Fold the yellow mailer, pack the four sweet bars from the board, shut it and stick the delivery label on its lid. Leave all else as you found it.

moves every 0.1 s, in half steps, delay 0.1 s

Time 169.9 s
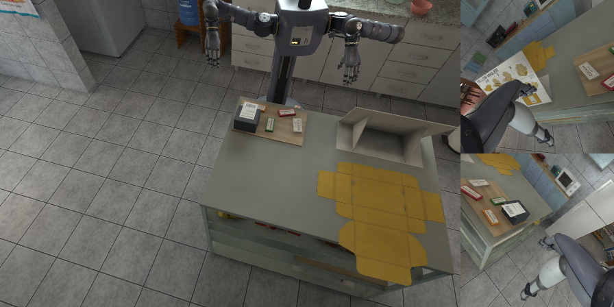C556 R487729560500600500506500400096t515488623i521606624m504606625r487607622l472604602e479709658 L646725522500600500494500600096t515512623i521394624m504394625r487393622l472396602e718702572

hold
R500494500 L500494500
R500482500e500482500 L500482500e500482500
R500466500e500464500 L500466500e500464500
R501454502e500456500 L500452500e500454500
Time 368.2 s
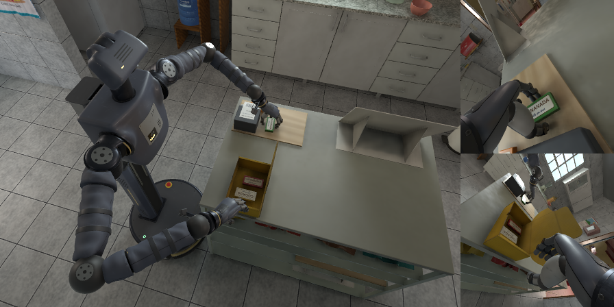C556 R507743346543590502547476585039t515520624i521574625m504574625r487575621l473577609e408694286 L558778486500600500402500522056t515489624i524418625m506418625r490460566l479461560e476708543

Lt500495500i500505500m500505500
Lt500496500i500505500m500505500
Lt500496500i500505500m500505500
Lt500496500i500505500m500505500
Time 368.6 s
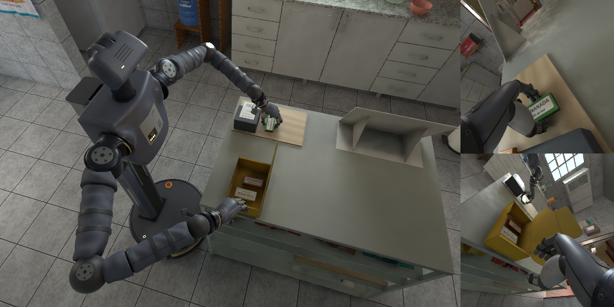C556 R507743346542590503547476585039t515520624i521574625m504574625r487575621l473577609e408694286 L558778486500600500402500522045t515483624i524424625m506421626r490460566l479461560e476708543

Lt500501500i500501500m500506500
hold
Lm500506500
Lm500506500
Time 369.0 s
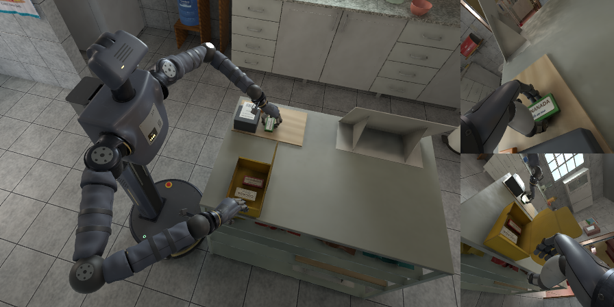C556 R507743346542590503547476585039t515520624i521574625m504574625r487575621l473577609e408694286 L558778486500600500402500522044t515484624i524425626m506425626r490460566l479461560e476708543

Lm500506499
Lt500499500i500501500m500502499
Lt500494500i499503500m500503499r500500499
Lt501489499i499505499m500504499r500500497l501499498
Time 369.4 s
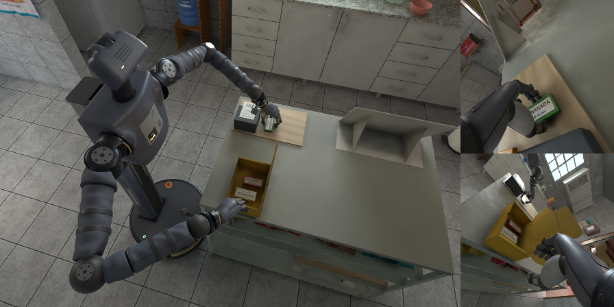C556 R507743346542590503547476585039t515520624i521574625m504574625r487575621l473577609e408694286 L558778486500600500402500522043t515484624i524426626m506426625r490460566l479461560e476708543

Lt501487498i499506499m500506498
Lm500507498r500500497l501500497
Li500507499m500508498r500500497l500500498
Lt500489498l500500498
Lr500500497l500500498
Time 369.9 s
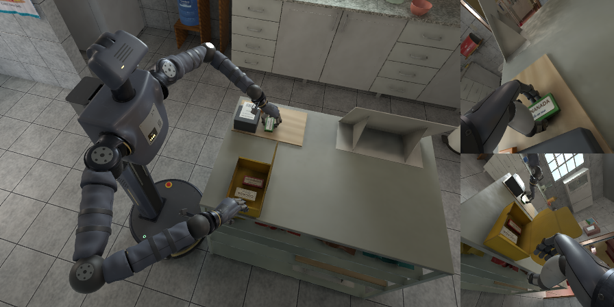C556 R507743346542590503547476585039t515520624i521574625m504574625r487575621l473577609e408694286 L558778486500600500402500522040t515482624i524427625m506427625r490460562l479460556e476708543

L500498500
L500480500r500499497l500499498
L499460498
L500456487500506500500t500487498m499506499r500499498l500499498
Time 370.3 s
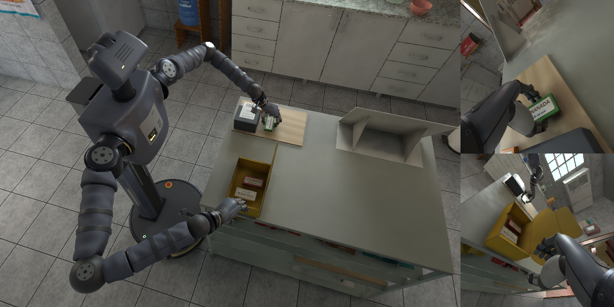C556 R507743346542591502547476585039t515520624i521574625m504574625r487575621l473577609e408694286 L558775486500600500402500522040t515483624i524428625m507427625r490459559l479460554e476707544

L496466472499514502500
L492474452499524502500i499505499r500499498l500499498
L488476433497534503500
L480474418496540501500
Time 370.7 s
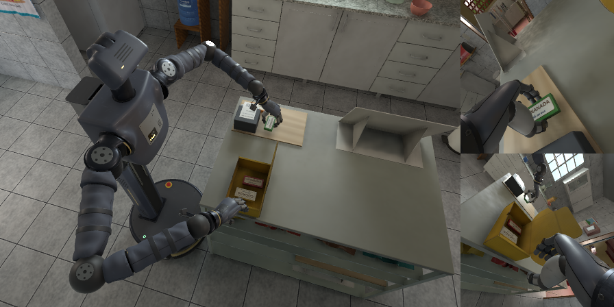C556 R507743346542590502547476585039t515520624i521574625m504574625r487575621l473577609e408694286 L556767476498600499408499539040t514483624i524427625m506427626r490458556l478458551e478706542

L470472413496544499500e522504483
L461470411496546499500e524500482
L457470411498546499500
L455472411498544499500
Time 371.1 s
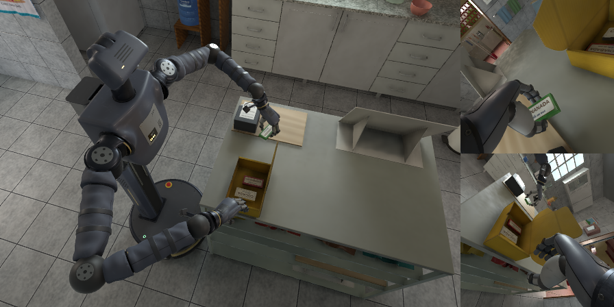C556 R507743346542590502547476585039t515520624i521574625m504574625r487575621l473577609e408695286 L548761457498600497426500568040t514483624i524427625m506427626r490458556l478458551e483707538

L453476412497544497500
L453478414499544496500
L454482416499542496500
L456484415499542496500
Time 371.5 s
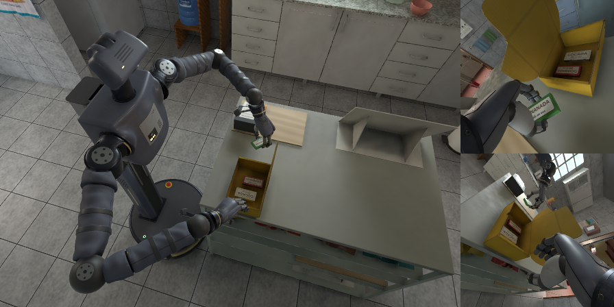C556 R507743346542590502547476585039t515520624i521574625m504574625r487575621l473577609e408695286 L540757440500600497449502586040t514483624i524427625m506427626r490458556l478458551e488710533

L457486413501542498500
L460490410501542498500
L464494407501542498500
L467496403502544499500e546510415
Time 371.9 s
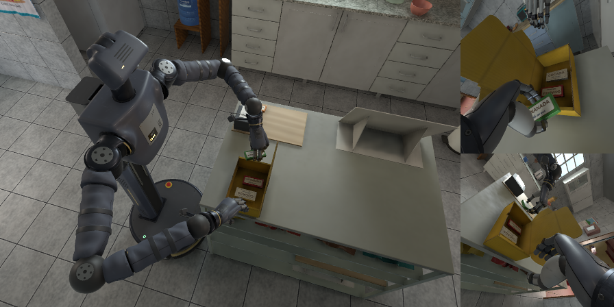C556 R507743346542590502547476585039t515520624i521574625m504574625r487575621l473577609e408694286 L530754420501600497479503598040t514483624i524427625m506427626r490458556l478458551e497714521

L471500402502544499500e545506405
L476504405502542499500e538506403
L482504411502540501500
L487504420501534502500
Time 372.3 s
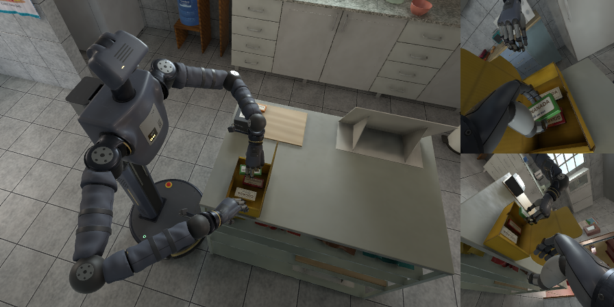C556 R507743346542591502547476585039t515520624i521574625m504574625r487575621l473577609e408694286 L524755397500600500516500599040t514483624i524427625m506427626r490458556l478458551e508717495

L489506436501528502500
L493504464500516500500
hold
hold
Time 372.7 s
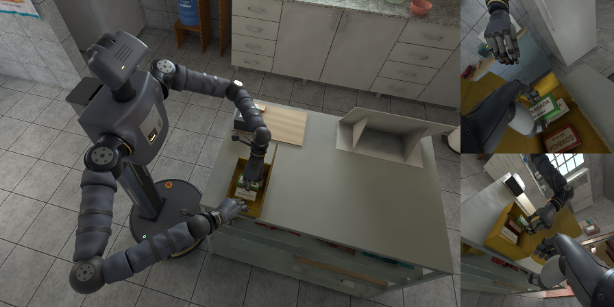C556 R507743346542590503547476585039t515520624i521574625m504574625r487575621l473577609e408694286 L523756387500600500529500596040t514483624i524427625m506427626r490458556l478458551e510717484

hold
hold
hold
L498526492
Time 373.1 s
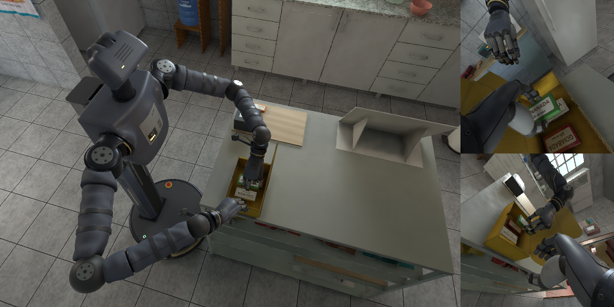C556 R507743346542590503547476585039t515520624i521574625m504574625r487575621l473577609e408694286 L523756388500600500529500596040t514483624i524427625m506427626r490458556l478458551e509717485

L496554487
L497560489
L498554492
L498544494
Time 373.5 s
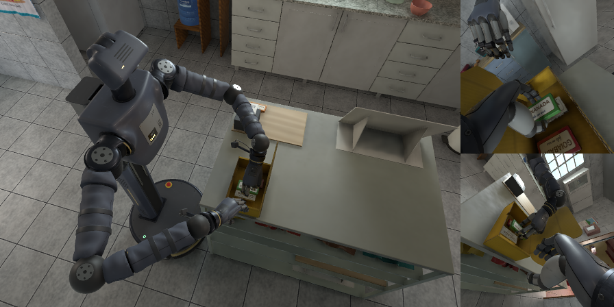C556 R507743346542591502547476585039t515520624i521574625m504574625r487575621l473577609e408694286 L522766386500600500529500596040t514483624i524427625m506427626r490458556l478458551e508721483

L497536497
L499528498
L500522500
L500510500
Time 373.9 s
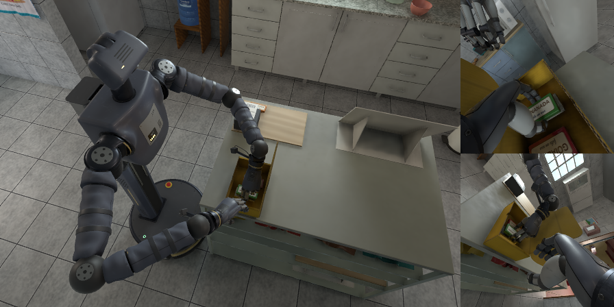C556 R507743346542590502547476585039t515520624i521574625m504574625r487575621l473577609e408694286 L522775385500600500529500596040t514483624i524427625m506427626r490458556l478458551e506726481

hold
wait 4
L501498502
hold
hold
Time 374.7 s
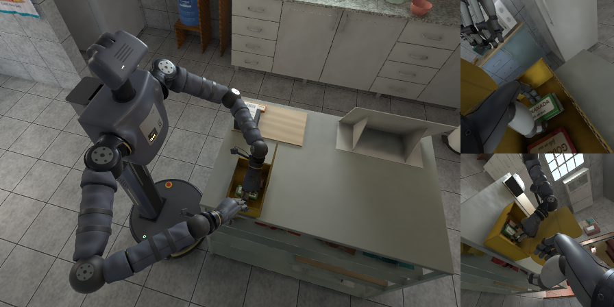C556 R507743346542590503547476585039t515520624i521574625m504574625r487575621l473577609e408694286 L522775385500600500529500596040t514483624i524427625m506427626r490458556l478458551e506726482

hold
Lt501494499i500503499m500503499
Lt499500500i500501500m500501500
Lt500502500i500498500m500498500
Lt500502500i500497500m500497500
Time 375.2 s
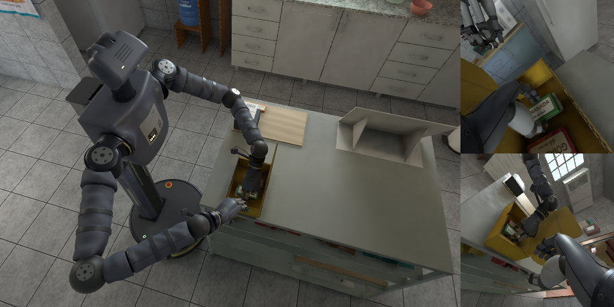C556 R507743346542590503547476585039t515520624i521574625m504574625r487575621l473577609e408694286 L522775385500600500529500596043t514485624i524427625m506426626r490458556l478458551e506726482

Lt500503500i500496500m500496500
Lt500504500i500494500m500494500r500501502l500501501
Lt501501500r500503503l500500503
Lr500501506l500501503
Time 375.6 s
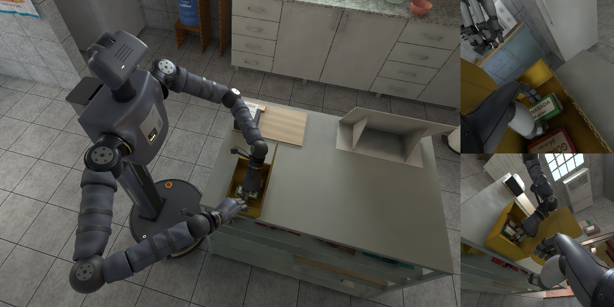C556 R507743346542590503547476585039t515520624i521574625m504574625r487575621l473577609e408694286 L522775385500600500529500596051t514488624i524421625m506421626r490459557l478459552e506726482

Ll501502506
Lr500501503
Lr500500502l500500503
L498498501r500500502l500500502
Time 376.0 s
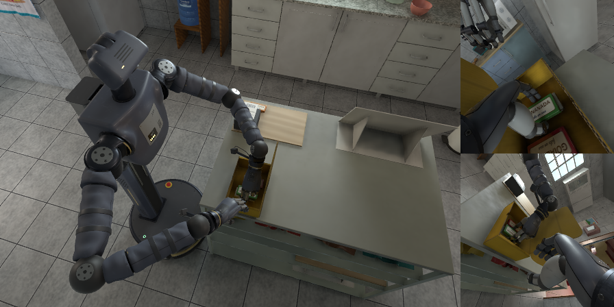C556 R507743346542590503547476585039t515520624i521574625m504574625r487575621l473577609e408694286 L522775385500600500529500596052t515487624i524420625m506419626r490460563l479461558e506726482

L498496501r500500502
L500494500r500500502
L500484500
L500470500r500499501
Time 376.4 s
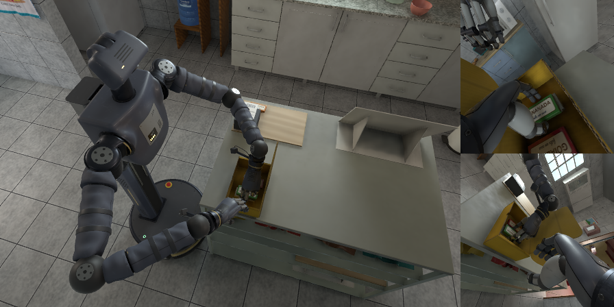C556 R507743346542590503547476585039t515520624i521574625m504574625r487575621l473577609e408694286 L522773385500600500529500596052t515487624i524420625m506419626r490460565l479461559e506725482

L501456504e512474507
L503446510
L505442517
L507446525
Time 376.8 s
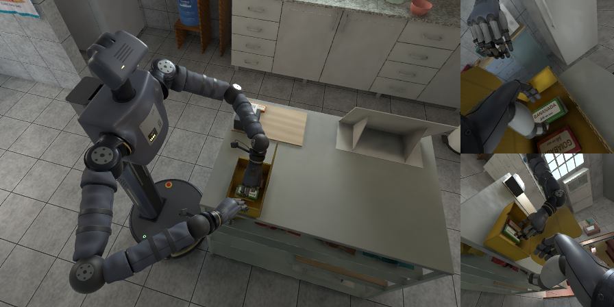C556 R507743346543590503547476585039t515520624i521574625m504574625r487575621l473577609e408694286 L522763386500600500529500596052t515487624i524420625m506419626r490460566l479461559e508721483

L507462523
L503484511
hold
hold
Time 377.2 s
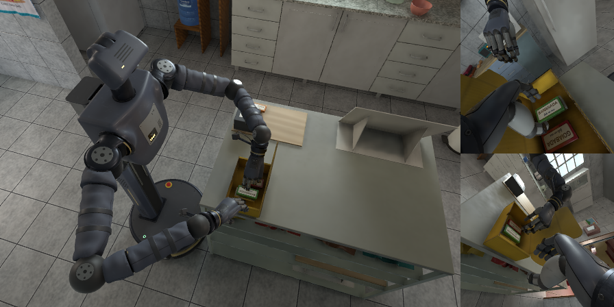C556 R507743346542590502547476585039t515520624i521574625m504574625r487575621l473577609e408694286 L523757390500600500529500596052t515487624i524420625m506419626r490460566l479461559e509718487

hold
hold
L504498528500490500500t500504500i500496500m500496499
L508496556499482502500t500512500i500488500m500488499
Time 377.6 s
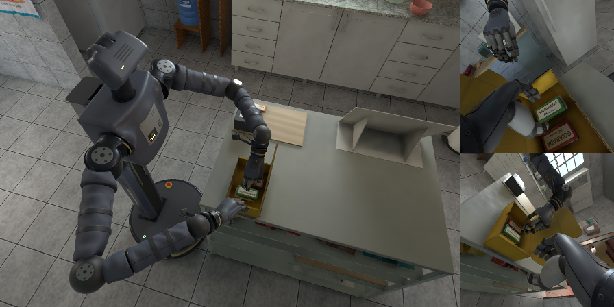C556 R507743346542590503547476585039t515520624i521574625m504574625r487575621l473577609e408694286 L524757392500600500526500597054t515487624i524419625m506418626r490460566l479461559e509718489

L514494573499478502500t500520500i500480500m500480500
L513494580499474504500t500518500i500479499m500479500
L514492581499472504500t500514499
L515492585499474504500
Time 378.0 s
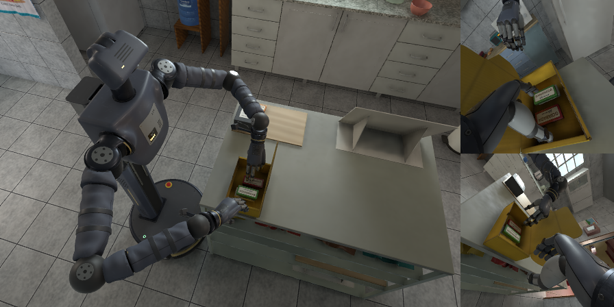C556 R507743346542590503547476585039t515520624i521574625m504574625r487575621l473577609e408694286 L527755409497600498507502600096t515509624i524395624m506395625r490460566l479461559e504717506

L518490589501472504500e466478583
L517490593501472504500e463472580
L517488597501472504500
L518488601501470504500
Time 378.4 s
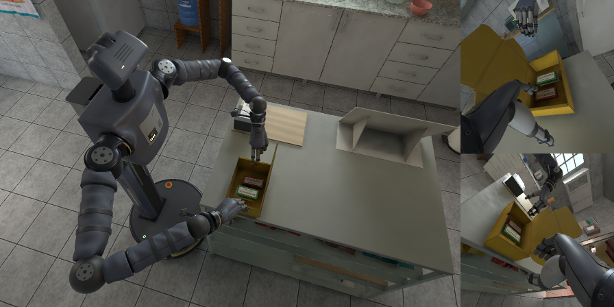C556 R507743346542590503547476585039t515520624i521574625m504574625r487575621l473577609e408694286 L530753429495600498486501599096t515512623i524394624m506394625r490460566l479461559e495712524

L520488602503468503500
L520490602503470503500
L518490603502470501500
L518492603504470501500
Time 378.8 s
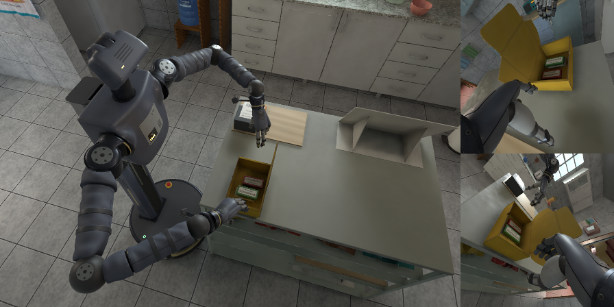C556 R507743346542590503547476585039t515520624i521574625m504574625r487575621l473577609e408694286 L535751452494600498463499593096t515512623i524394624m506394625r490460566l479461559e483704539

L518492603504470501500
L518494603504470501500
L518496603504468501500
L516498604504468501500
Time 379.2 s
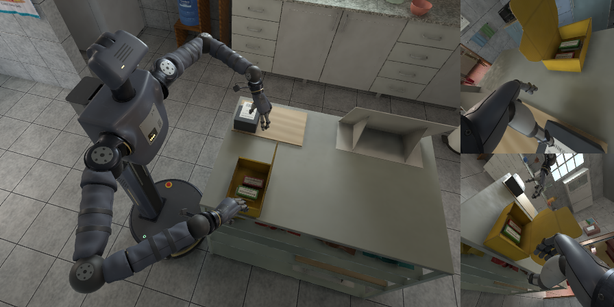C556 R507743346542590503547476585039t515520624i521574625m504574625r487575621l473577609e408694286 L539749475494600499442497581096t515512623i524394624m506394625r490460566l479461559e471695549

L515504604504468499500
L514508602504466499500
L513516598503464497500
L509524593503464495500
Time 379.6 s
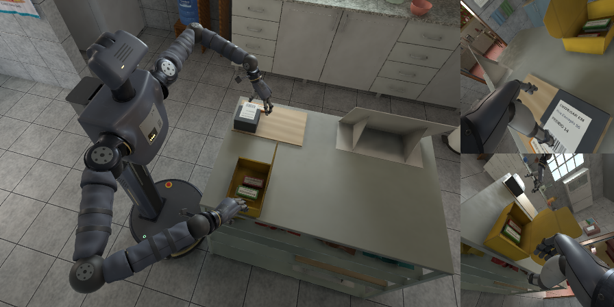C556 R507743346542590503547476585039t515520624i521574625m504574625r487575621l473577609e408694286 L542751498495600500423496563096t515512623i524394624m506394625r490460566l479461559e460686554

L506532584503466495500
L503538574503466495500
L499544561501468496500
L497544545498474494500
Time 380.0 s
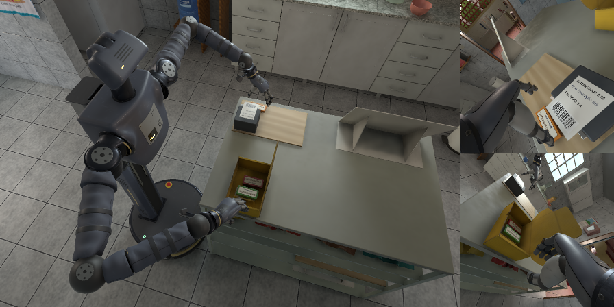C556 R507743346542590503547476585039t515520624i521574625m504574625r487575621l473577609e408694286 L543759514498600500409498541096t515512623i524394624m506394625r490460566l479461559e455680555

L497526524499486496500
L498508507
hold
hold
hold
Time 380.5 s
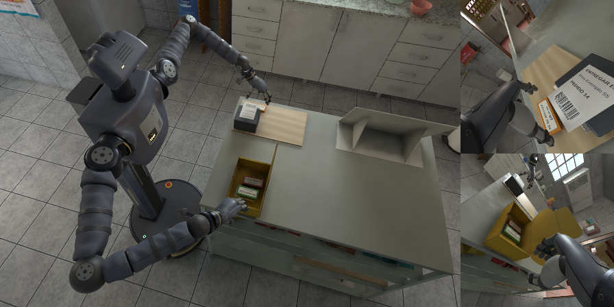C556 R507743346542590502547476585039t515520624i521574625m504574625r487575621l473577609e408694286 L542763517500600500407500536096t515512623i524394624m506394625r490460566l479461559e455680555

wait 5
Lt500501500i498494498m498493499
Lt500506498i498490496m498491499
Lm498492499
Lm500496499
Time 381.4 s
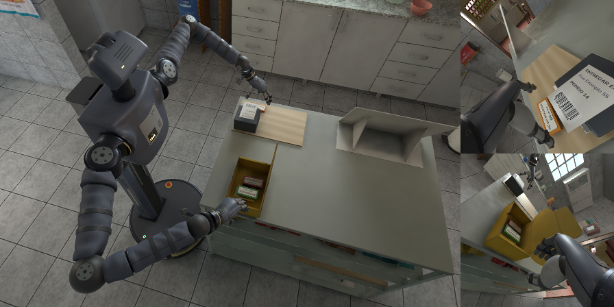C556 R507743346542590502547476585039t515520624i521574625m504574625r487575621l473577609e408694286 L543763517500600500407500536096t515516622i522386621m504385624r490460566l479461559e455680555

hold
hold
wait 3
L502520506502496499500
L505538511502494499500
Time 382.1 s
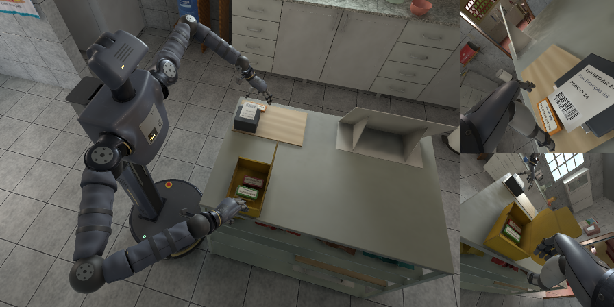C556 R507743346542590502547476585039t515520624i521574625m504574625r487575621l473577609e408694286 L543763518500600500406500535096t515518621i522384620m504384624r490459566l479461559e455680555

L505544511500496500500
L505538509
L501534504500498500500
L498530501
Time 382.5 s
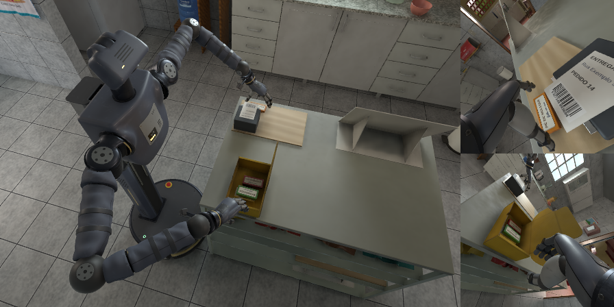C556 R507743346542591502547476585039t515520624i521574625m504574625r487575621l473577609e408694286 L544773520500600500405500532096t515518621i522384620m504384624r490459566l479461559e458684555

L498526501
L498524501
hold
L500504500
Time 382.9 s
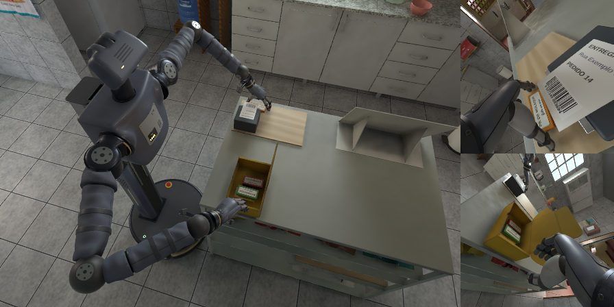C556 R507743346542590502547476585039t515520624i521574625m504574625r487575621l473577609e408694286 L543778520500600500405500532096t515518621i522384620m504384624r490459566l479461559e459686554

L500500500
hold
Lt500491503i502518506m502514502
Lt500490503i502519505m502515501
Li501515504
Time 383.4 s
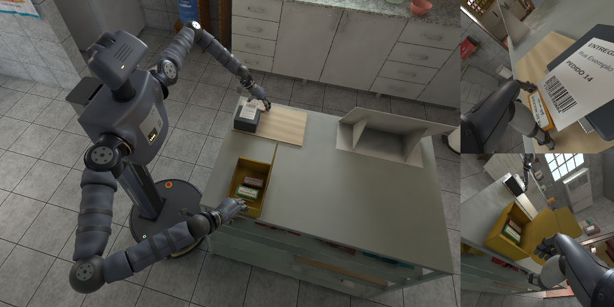C556 R507743346542590502547476585039t515520624i521574625m504574625r487575621l473577609e408694286 L543778520500600500405500532096t515511623i524398625m506394625r490459566l479461559e459686554

Lt500493501i500502500m500506500
Lt500498501i500499501m500506501
Lm500507501
Lt500497502i500504501m500502501
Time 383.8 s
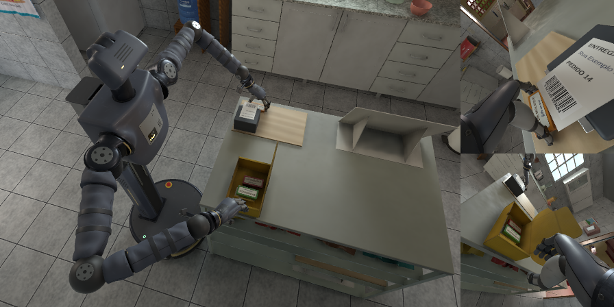C556 R507743346543590502547476585039t515520624i521574625m504574625r487575621l473577609e408694286 L543778520500600500405500532096t515510624i524399625m506399625r490459566l479461559e459686554

Lt500492502i500507501m500503501r500500499l500500499
Lt500487503i500507501m500505501r500500497l501500497
Lt500486503m500506500
Li499507501r500500497l501499497
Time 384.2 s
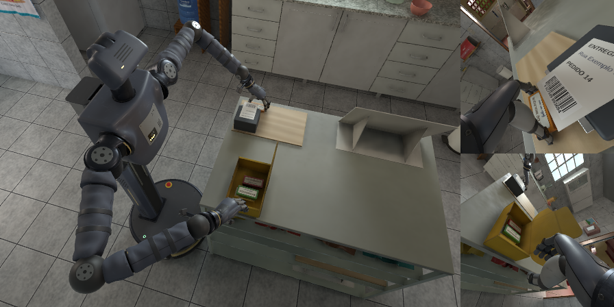C556 R507743346543590503547476585039t515520624i521574625m504574625r487575621l473577609e408694286 L543778520500600500405500532092t515508624i524401625m506399625r491460563l479461557e459686554

Lm500507500r499500497l500500498
Li499508501l500500498
Lr500500497l500500498
hold
L500498500r500499497l500499498
L500476500
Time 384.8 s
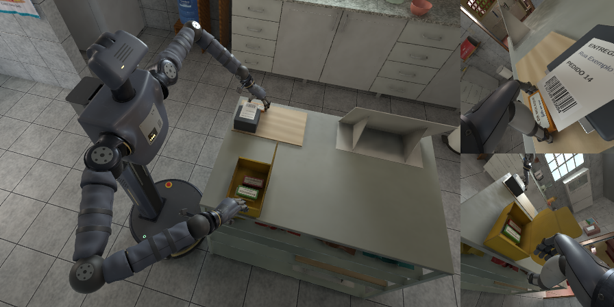C556 R507743346542590503547476585039t515520624i521574625m504574625r487575621l473577609e408694286 L543778520500600500405500532092t515507624i524401625m506400625r490460559l479460554e459686554

L502452501
L512436498499504498500r500499498l500499498
L521432494499506498500
L523432487498510499500
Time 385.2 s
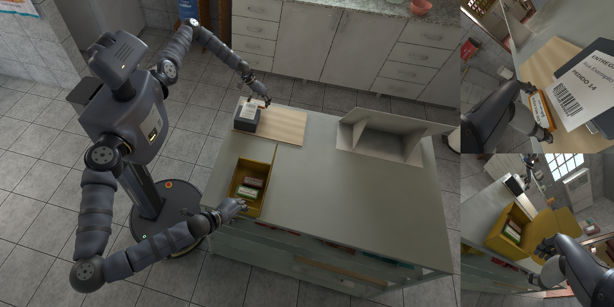C556 R507743346542590502547476585039t515520624i521574625m504574625r487575621l473577609e408694286 L544769520501600500406501533092t515508624i524401625m506400625r490459557l478459552e457683555

L522436477497514497500t500489502r499498499
L516444464497516497500
L505452448496520499500
L496460432496524499500
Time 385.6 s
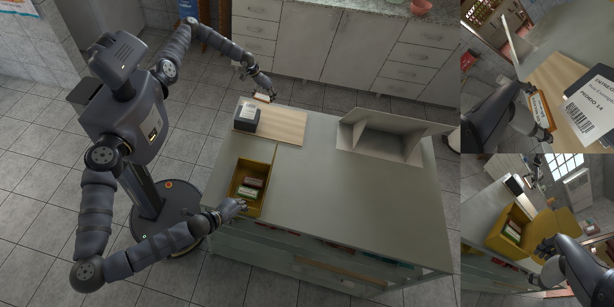C556 R507743346542591502547476585039t515520624i521574625m504574625r487575621l473577609e408694286 L549754513502600498410503544092t515508624i524402625m506401625r490457555l478458551e457683555

L490468419495526497500
L483480407495528497500
L478486400495530497500
L477492396495530497500
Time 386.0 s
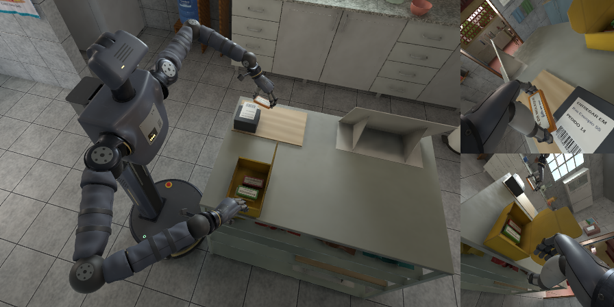C556 R507743346542590502547476585039t515520624i521574625m504574625r487575621l473577609e408694286 L546748494503600494421506561092t515508624i524402625m506401625r489457555l478458551e461687554

L475498395496532499500
L473502395498532499500e542536481
L473504395498532499500e547534475
L473506395499532498500
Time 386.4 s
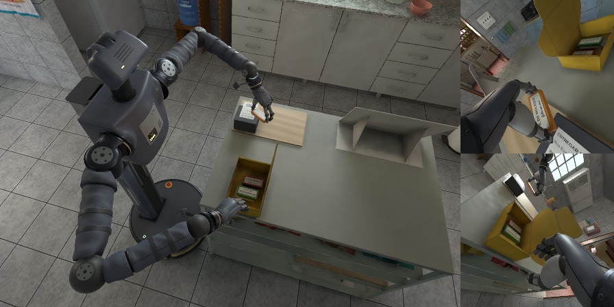C556 R507743346542591502547476585039t515520624i521574625m504574625r487575621l473577609e408694286 L541748474503600491436508576092t515508624i524402625m506401625r489457555l478458551e468693551

L473510395499532498500
L475508395499532498500
L475508395499532498500
L475510395501534498500
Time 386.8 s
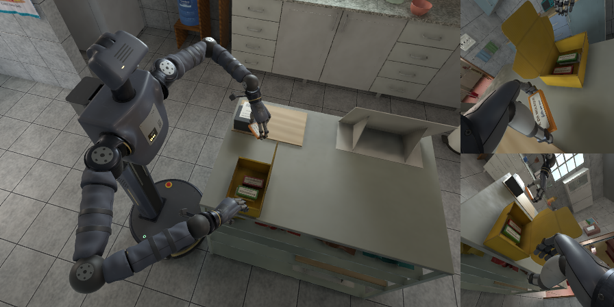C556 R507743346542590502547476585039t515520624i521574625m504574625r487575621l473577609e408695286 L535750448502600491460509591092t515508624i524402625m506401625r489457555l478458551e483705539

L477510394502534499500
L477510396504534499500e562532421
L478510398503534497500e558524416
L481508401503532497500
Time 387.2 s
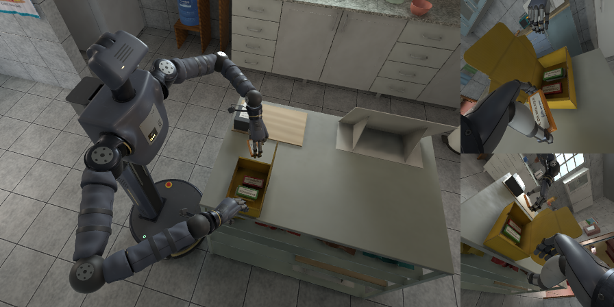C556 R507743346542590502547476585039t515520624i521574625m504574625r487575621l473577609e408694286 L530752427500600492482508598092t515508624i524402625m506401625r489457555l478458551e494711526

L483508407504532499500
L485508415504530499500
L487506422504528499500
L490504432504524499500
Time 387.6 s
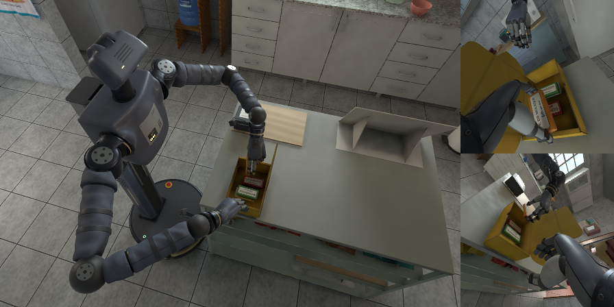C556 R507743346542591502547476585039t515520624i521574625m504574625r487575621l473577609e408694286 L526754405500600496509504600092t515508624i524402625m506401625r489457555l478458551e506716502

L492502438504522499500
L491504442504522499500
L493504448504520499500
L495500468
